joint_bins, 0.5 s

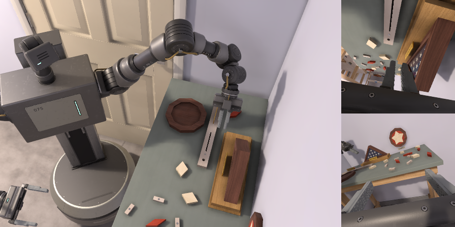R joints 26 49 -17 135 -40 -5 -99, 470 -139 103, 46 89 -7, 88 -47 -11, 110. L joints 156 34 109 93 71 38 121, 404 610 165, 52 -37 -77, 59 81 0, 13. Torso joints 610. Base. Camera 1008 168 1232, -55 20 -81, 34 94 0

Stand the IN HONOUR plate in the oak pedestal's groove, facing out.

done
